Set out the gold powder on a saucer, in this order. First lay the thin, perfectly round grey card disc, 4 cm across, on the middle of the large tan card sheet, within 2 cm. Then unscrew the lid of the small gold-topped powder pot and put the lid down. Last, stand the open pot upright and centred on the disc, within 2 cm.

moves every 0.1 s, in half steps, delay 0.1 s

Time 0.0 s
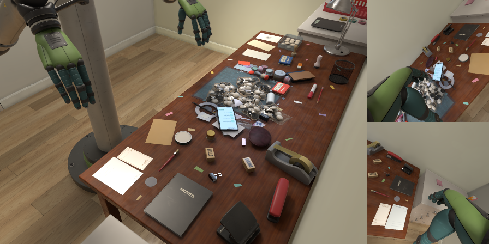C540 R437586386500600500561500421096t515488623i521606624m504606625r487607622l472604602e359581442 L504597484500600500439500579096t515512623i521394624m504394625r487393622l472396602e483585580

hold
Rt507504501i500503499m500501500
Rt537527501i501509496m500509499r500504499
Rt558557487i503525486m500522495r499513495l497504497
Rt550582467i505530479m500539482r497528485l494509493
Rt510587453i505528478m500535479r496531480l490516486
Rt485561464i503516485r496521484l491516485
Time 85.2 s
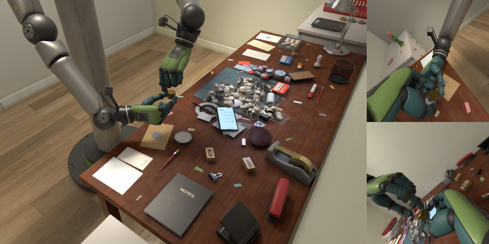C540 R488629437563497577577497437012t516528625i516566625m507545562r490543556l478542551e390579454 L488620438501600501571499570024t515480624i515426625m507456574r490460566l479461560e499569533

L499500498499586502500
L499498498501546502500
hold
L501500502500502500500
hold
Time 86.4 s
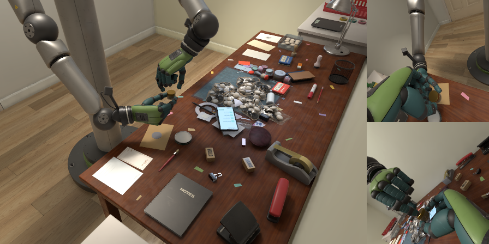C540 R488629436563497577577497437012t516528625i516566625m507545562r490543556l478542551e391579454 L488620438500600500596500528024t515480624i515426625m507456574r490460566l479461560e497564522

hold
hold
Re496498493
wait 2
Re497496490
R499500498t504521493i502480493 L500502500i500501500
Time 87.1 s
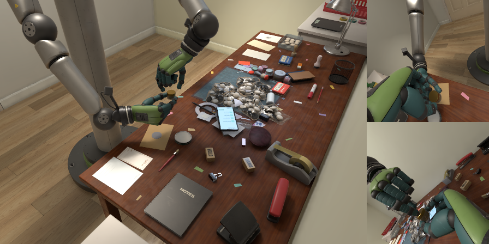C540 R488629437563497577577497437012t516528625i516566625m507545562r490543556l478542551e390578453 L488620438500600500596500528024t515480624i515426625m507456574r490460566l479461560e497564522

R499500496504500499500e536480505 L500510500t501494499i501506499m500500499r500500499l500500499
R501498504508500498500e560472517 L501520502t500499500i500501500m499500500r499500500l500501500
R502498506e543478513 L501522502t501493499i501507499m500500499r500500499l500500499
Rt500521493e516492506 L500518500t500502501i500498501m500500501r500500501l500500501
R498500501
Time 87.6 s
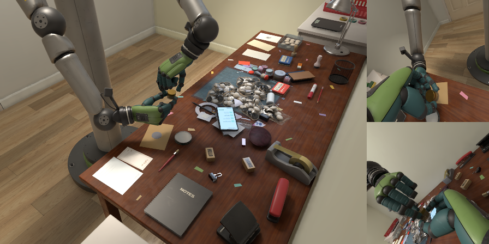C540 R488629437563494577577498437012t519528625i515566625m507545562r490543556l478542551e399574454 L488624438500600500596500528017t516476624i516431625m506456573r490460566l479461559e496565522

L500504500
hold
L500500500
hold
Lt500498500i500502500
Rt499521493 Lt500494500i500507500
Lt500494500
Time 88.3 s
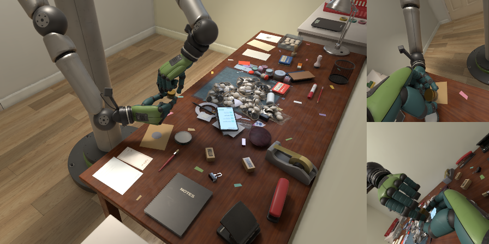C540 R488629437563494577577498437012t518528624i515566625m507545562r490543556l478542551e399573455 L488625438500600500596500528021t515478625i516428626m506456574r490460567l479461560e496565522

Lt500494500i500507500
Lt500497499i500502499
Lt500495499i500507498m500500499r500500499l500500499
Lt500490497i501512496m500500497r500500497l500500497
Lt501487497i502515496l501500497
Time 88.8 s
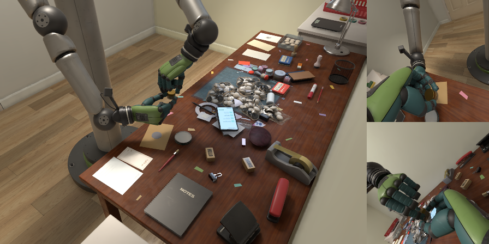C540 R488629437563494577577498437012t516529624i515566625m507545562r490543556l478542551e399573455 L488625438500600500596500528014t515473625i515433626m506456574r490460566l479461560e496565522

Lm500500497r500500497
Lm500500497r500500497l501499497
Lm500500497r500500497
Lt501487496m500500497r500500497l500500498
Lm500500497r500500497l500500498
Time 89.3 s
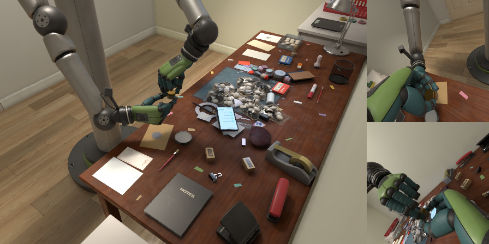C540 R488629437563494577577498437012t516529624i515566625m507545562r490543556l478542551e399573455 L488625438500600500596500528013t515473624i516434625m507456569r490460561l479460555e496565522

hold
Lm500500497r500499497l500499498
hold
Lm500500497l500499498e508490500
Le521478501
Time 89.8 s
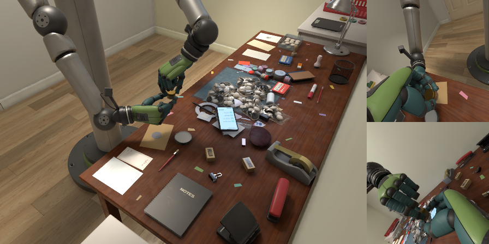C540 R488629437563494577577498437012t516529624i515566625m507545562r490543556l478542551e399573455 L488625438500600500596500528012t515472624i516434626m507456564r490459557l478459552e497564522

Lm500499498r499499499l500499499e529468499
Le529464499
L500498500e526464495
Lr500498499e523464494
Le521464492
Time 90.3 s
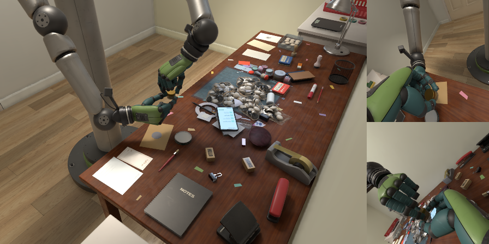C540 R488629437563494577577498437012t516529624i515566625m507545562r490543556l478542551e399573455 L488625438500600500596500528013t515472624i516434626m507455563r490458556l478458551e504555521

Le518462491
Rt499520493i503479493 Le516462490
Le513462488
R500502500500502500500e481512497 L500500500500492500500
R501504498500506500500e446532492 L500498500500472500500
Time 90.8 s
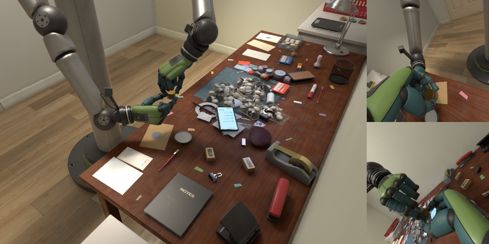C540 R488629437563494577577498437012t515529624i515566625m507545562r490543556l478542551e398574454 L488625438500600500595500530013t515472624i516434626m507455563r490457556l478458551e508546519

R500504500500508500500 L499498498500450500500
R499502502500510500500 L499498498500428500500e537484554
R497502503500510500500 L500496500500420500500t503490498i501510497e539472552
R497502503500510500500 L500496500498430501500t503494499i500506498e531470537
R498502501500510500500 L499498498498440501500t503495499m500500502r500500501l501500501e521468517
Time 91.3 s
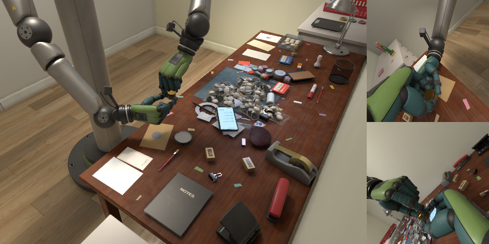C540 R488629437569493572572498431012t515529624i515566625m507545562r490543556l478542551e383582454 L488625438501600501562499578014t515473624i516434625m507455563r490457556l478458551e517542531

R498502499500508500500 L501498498500446500500t501494499i500506499r500501502l501501501e515468508
R498502501500508500500 L500498500501448502500m500501502l501501502e508492514
R499502502500508500500e480516518 L498498501501446502500m500500502e502518522
R499502502500510500500e480516520 L500498500500446500500e496532524
R498500501500510500500e480516520 L501498498500442500500
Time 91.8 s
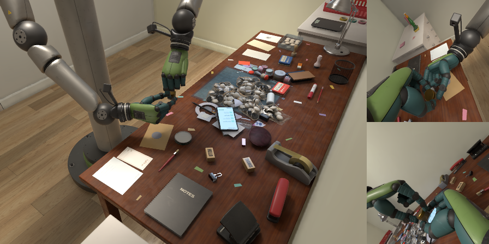C540 R488629437575493566566498425012t515529624i515566625m507545562r490543556l478542551e378586458 L488625438500600501518499598014t515473624i515434626m507456565r490458558l479459553e518542535

R498500501500512500500 L501498498500430500500
R499502502500514500500 L502498499499416498500
R499500502500516500500 L502498499499408498500i501508498r500500501
R498500501500516500500e483518536 L501498498499404498500t501492498i501509497r499500500e457552472
R496502501500516500500 L502500499499404498500t502491498i502510497m500500499r500499499l500500499e453544457
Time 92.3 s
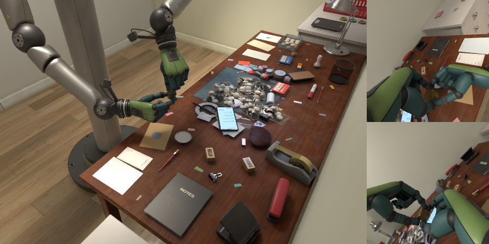C540 R488629437582494556556498417012t515529624i515566625m507545562r490543556l478542551e373590465 L488624438499600500444499583013t515473624i515434626m507455566r490458558l479459553e510557535

R496502501502516499500 L502500499499406498500t502490497i501511497m500500498r500499498l500499498e447540448
R496502501500516500500 L500498500502406499500t502488497i501512497e441534441
R498502501500518500500t502520494 L500498500502406499500t501493498i501508498m500500498e435528437
R499502502501518502500 L500498500502406499500t500491498i501509498e433522437
R499502502502516501500 L501496502502406499500t500490498i501511497r500500499e431516436
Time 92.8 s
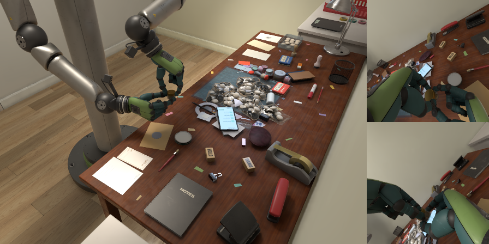C540 R488629437590494543543498410012t514528624i515566625m507545562r490543556l478542551e370594474 L488624438499600499400499509013t516473624i515434626m507455563r490457557l478458551e494566520

R498502501500514500500 L500496500502406499500t500489497i501512496e431508436
R498502501500514500500 L500498500502406499500t501487497i502514496e431498436
R499502502500514500500e500504523 L499496502502408499500e440486438
R499502502500512500500e501504520 L499496502502410499500i502512497e458464437
R502498501500510500500 L500498500501424498500e477456446
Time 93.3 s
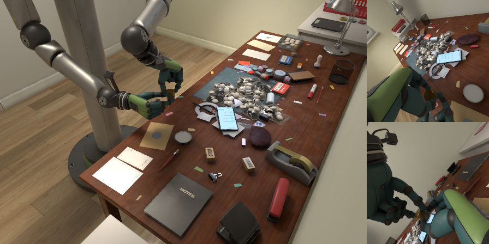C540 R487629437595494532532498405012t514528624i515566625m507545562r490543556l478542551e370595481 L488624438499600500429499430012t516472624i515435625m507455563r490457556l478458551e478563504

R501498502502510499500t503521493 L502496499499444498500e487460460
R501498502 L500494500500470500500e499474480
L500492500500490500500t500492498i501509498e506486492
Lt500495499i501506499
Lm500500502r500500501l500501501
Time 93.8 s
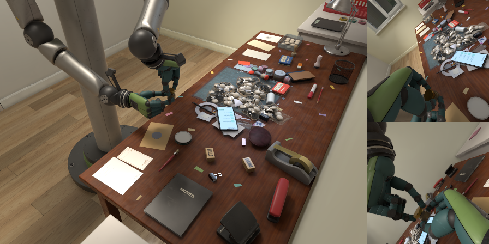C540 R487629437596494527527498404012t514528624i515566625m507545562r490543556l478542551e371596484 L488622438500600500451500413013t515472624i515434626m507455563r490457556l478458551e477557498

Li501507498r500500502
Lt500495499m500500502l500501502
L502496499
L502478499500504500500e526484503
L505464503500510500500e547466506
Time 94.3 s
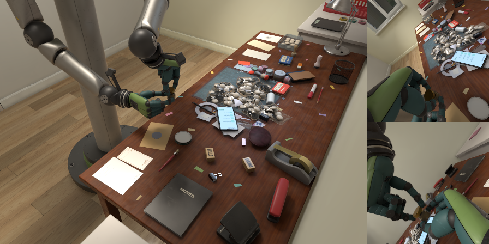C540 R487629437596493527527498404012t514528624i515566625m507545562r490543556l478542551e371596484 L488620438500600500449500414013t515473624i516435625m507455565r490457558l478459553e479556498

L513476511500520500500t501493499m500500501r500501501l501500500e552476517
R498500499 L517496516501530502500t500494499i500505499r500501500e545496529
R491500490t504521494 L518506520501536502500e542504534
R482500480 L520506520500538500500
R476500471 L519506518500538500500t501495499
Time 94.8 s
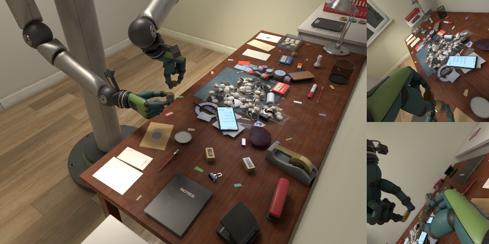C540 R485629435596494527527499404012t515528624i515566625m507545562r490543556l478542551e369596483 L493618442500600500428500431012t515472625i515435625m507456566r490458558l479459553e491553505

R475500469 L519506518500536500500
R475500467e488500493 L519506518500536500500
R475498469e491502498 L519508518500536500500
R473500470e491500496 L517516516500536500500
R473500470e490500494 L514528513500536500500
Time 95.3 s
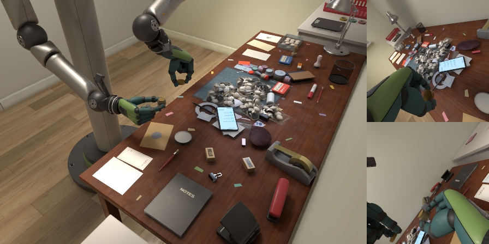C540 R478629427596494527527498404012t516528624i515566625m507545562r490543556l478542551e366596480 L498621447500600500409500460012t515472625i515435625m507456566r490458558l479459553e501553515

R476500473e492500494 L508548508500538500500
R482500480 L505566505500538500500
R491500488 L501578502500536500500t500494498
L502582499500536500500t500492498i501508498e493520512
L500584500498536501500t500491498i502509498m500500499r499499499l500499499e492520508
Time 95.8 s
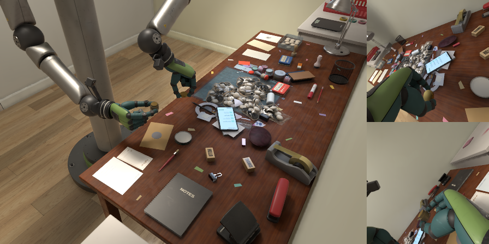C540 R474629422596494527527499404012t516528624i515566625m507545562r490543556l478542551e364596479 L499639448500600501400500494012t515472624i515435625m507456566r490458558l479459553e502557520

L500580500498534501500i502510497m500500498r499499498e488522509
L500570500500526500500t501489497i502512497l500499499e485522506
L500552500500514500500t501488497m500499498l500500499e484518500
L500536500498506501500l500500499
L500524500t501490497i501510497
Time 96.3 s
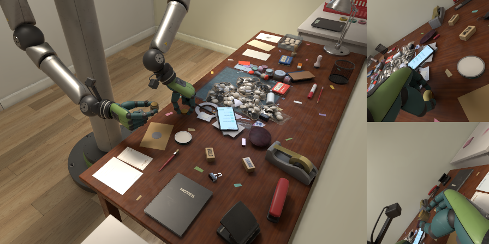C540 R474629422596494527527499404012t516528624i515566625m507545562r490543556l478542551e364596479 L499655448499600500401499514012t515472624i516436625m507455563r490457556l478459551e498562521

L500512500t500494498i500506498
Lt500495499i500505499m500501501l501500501
Rt501521493 Lt501493499i501506499r500500501
Lt501492498i501507498
Lt501493498i501506498r501500500
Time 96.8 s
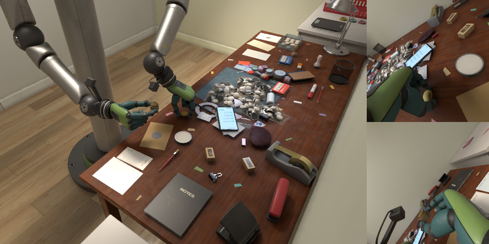C540 R474629422596494527527499404012t515528624i515566625m507545562r490543556l478542551e364596479 L499657448500600500401500514012t515472624i515435625m507456564r490458557l478458552e497563521

Lt500498499i500502499r500500499
Lt500501500i500499500
Lt500502500i500499500
Lt500502500i500498500
Lt500502500i500497500
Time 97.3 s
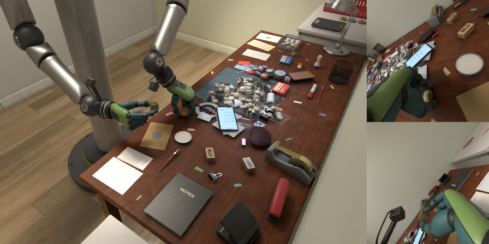C540 R474629422596494527527499404012t515528624i515566625m507545562r490543556l478542551e364596479 L499657448499600500401500514015t515475624i515435625m507456564r490458557l478458552e497563521

Lt500506500i500492501m500500501r500500501l500501501
Lt500508500i500490501m500501505r500501502
Li500490501m499500506r500502506l501503503
Lt500502500i499491500m499500506l501501505
Lt500499500i499492500m500500505
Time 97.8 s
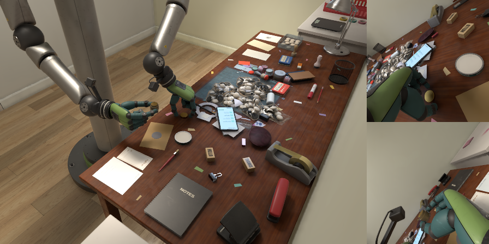C540 R474629422596494527527499404012t515528624i515566625m507545562r490543556l478542551e364596479 L499657448499600500401499514026t515482624i515426625m506456570r490460562l479461555e497563521

Lm500501504r500500502l500500503
Lm500500503r500500502
Li500499501r500500502l500500502
Lr500500502
Li500500501
Li500501500r500500501
L500500500
L500480500i500502500
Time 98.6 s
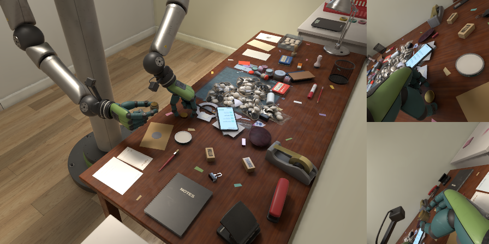C540 R474629422596494527527499404012t515528624i515566625m507545562r490543556l478542551e364596479 L499657448500600500401500514026t515481624i515423626m506456574r490460566l478461559e497563521

L500456500500500500500
L502428499i500502500e536466509
L500412500e539456508
L500402500e540454510
L499402498e534456510
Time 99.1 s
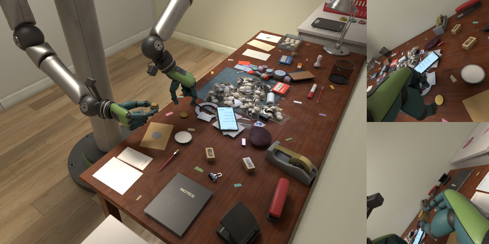C540 R474629422596494527527499404012t515528624i515566625m507545562r490543556l478542551e364596479 L499637448500600499401500514025t515481624i515425626m506456574r490460566l478461559e506554523

L497404495i500501500e528458503
L488410487e517462493
L468432467e494476469
L450458445e470490444
L438480432e450500431
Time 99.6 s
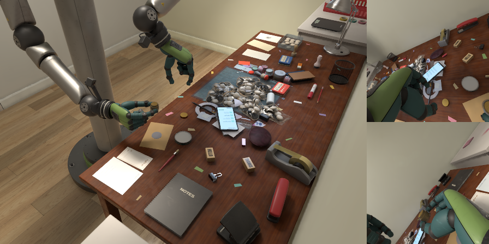C540 R474629422596494527527499404012t515528624i515566625m507545562r490543556l478542551e364596479 L493617441500600500401500514025t515481624i515426626m506456574r490460566l478461559e507546518

L435494428e439506427
L433502429e434506431
L439504434
L456514452
L477526477
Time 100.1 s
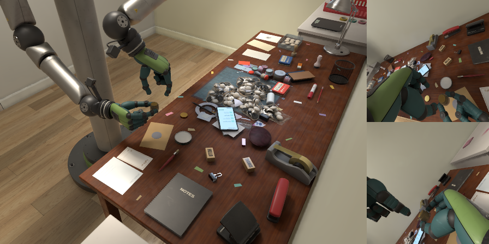C540 R474629422596494527527499404012t515528624i515566625m507545562r490543556l478542551e364596479 L477617424500600500401500513025t515481624i515426626m506456574r490460566l478461559e490548501

L492520492
hold
L500500500
hold
L500504500t500498501i500502500
L500514500t500497500i500505499
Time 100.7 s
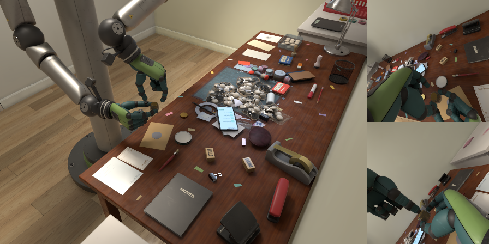C540 R474629422596494527527499404012t515528624i515566625m507545562r490543556l478542551e364596479 L475620423500600500401500513025t515480624i515426626m506456574r490460566l478461559e488549500

L500526500t500499500i500502500
L500534500
L500530500i500499500
L500518500
hold
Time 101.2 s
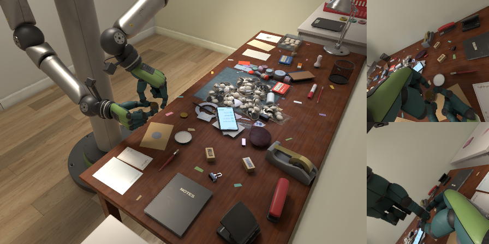C540 R474629422596494527527499404012t515528624i515566625m507545562r490543556l478542551e364596479 L475627423500600500401500514023t515479624i515428625m506456574r490460566l478461559e485553500

hold
hold
Rt503522493i503480494 Lt500495500i500504500
hold
Lt500495500i500504500
Lt500496500i500505500
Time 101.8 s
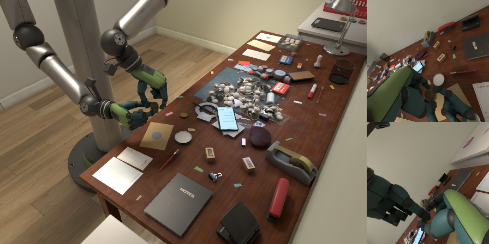C540 R474629422596494527527499404012t515529624i515566626m507545562r490543556l478542551e364596479 L475627423500600500401500514016t515475624i515431625m506456574r490460566l478461559e485553500

Lt500496500
Lt500501500i500505500
Lt500497499i500503499
Lt501491498i501508498m500500498r500500498l501500498
Lt501486496i501511496m500500497r500500497
Lm500500497l501500497
Lt501487497i502512497m500500497r500500497
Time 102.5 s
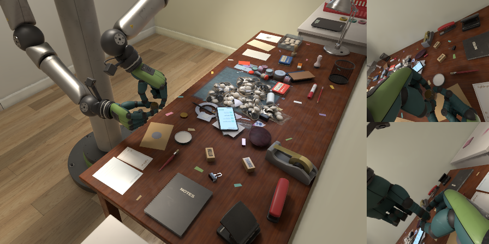C540 R474629422596494527527499404012t516529624i515566626m507545562r490543556l478542551e364596479 L475627423500600500401500514013t515473624i515434625m506456572r490460564l479461558e485553500

Lm500500497r500500497l501500498
Lm500500497l500500498
Lm500500497r500500497l500500498
hold
Lm500500497r500499497l500499498
hold
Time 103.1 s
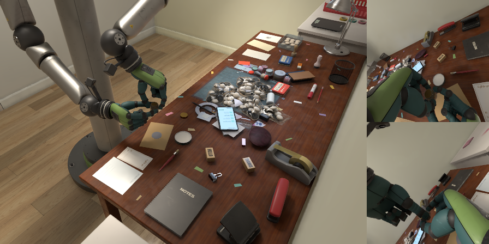C540 R474629422596494527527499404012t516529624i515567626m507545562r490543556l478542551e364596479 L475627423500600500401500513013t515473624i516434625m506456567r490460559l479460554e485553500

Rt501511497i502489497 Lm500500497r500499498l500499498
Rt500499500i500499500
Ri500501500
Rt500499500i500501500 Lm500499499r500499499l500499499
Rt500498500i500502500
Rt500497500i500502500
Rt500492500i500508500m500499504r500499504l500499501 Lr499499499
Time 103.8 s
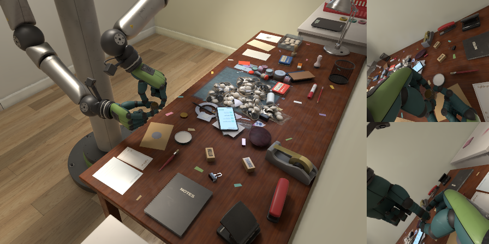C540 R474629422596494527527499404016t515526624i515570626m507545562r490543556l478542551e364596479 L475627423500600500401500514013t515473624i516434625m506455563r490458556l478458551e485553500

Rt500492500i501506500m500499506l501498505
Rm500500507r500498507l500499504
Rt500498500m500500506l500499503
Rm500500506r500500503l500500502
Rr500500502
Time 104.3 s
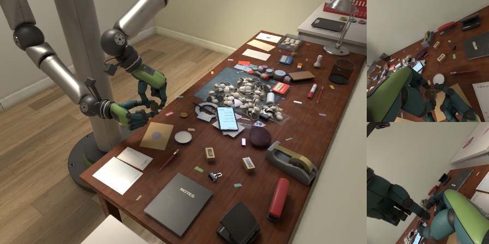C540 R474629422596494527527499404026t515518624i515576626m507544571r490541563l478540556e364596479 L475627423500600500401500514013t515473624i516434625m506455563r490457556l478458551e485553500

Rr500500502l500500502
hold
Rl500500502
Rr500499501
Rl501500501
hold
Rl501499501
R489500499
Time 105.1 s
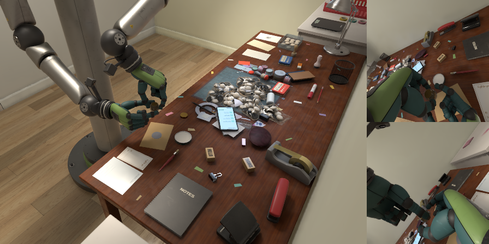C540 R474629422596494527527499404026t515518624i515576626m507544574r490540566l479539559e364596479 L475627423500600500401500514013t515473624i516434625m506455563r490457556l478458551e485553500

R473500493e484504509
R453498486e470504510
R437494482e451504503
R426490479e435502499 L500514500
R421482478e429500496 L500536500
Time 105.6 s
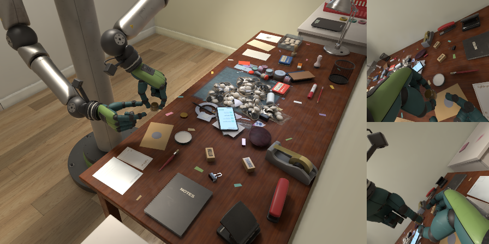C540 R463628419596494527527499404026t515518624i515576626m507544574r490540566l479539560e357597480 L475627422500600499401500514013t515473624i516434625m506455563r490457556l478458551e485553500

R423478477e428496495 L500560500
R423476477e432494495 L501576498
R433476481e449494503 L500580500e453542502
R451482486e470498512 L501570502
R471490491e486500510 L501560502
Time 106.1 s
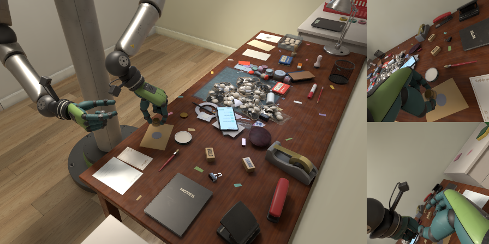C540 R442622414596494527527499404026t515518624i515576626m507544574r490540566l479539560e338596481 L476647423500600500401500514013t515473624i516434625m506455563r490457556l478458551e474562500

R488496495 L500546500
L500534500
L500524500
L500514500
L498506501
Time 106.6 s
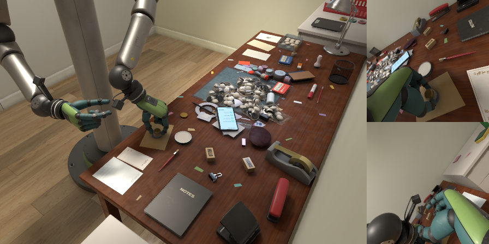C540 R441622413596494527527499404026t515518624i515576626m507544574r490540566l479539560e337596482 L476655422500600500401500514013t515473624i516434625m506455563r490457556l478458551e467564499

hold
hold
Lt501494499i500506499
Lt499500500i500501500
Lt500501500i500499500
Lt500501500i500498500
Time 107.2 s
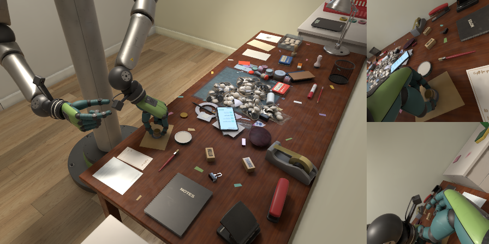C540 R441622413596494527527499404026t515518624i515576626m507544574r490540566l479539560e337596482 L475656422500600499401500514015t515474624i515433626m506455563r490457556l478458551e467565499

Lt500502500i500498500
Lt500502500i500497500
Lt500506500i500494500m500501504r500500503l501502502
Lm500500506r500501503l501503503
Lm500500506r500502507l501502505
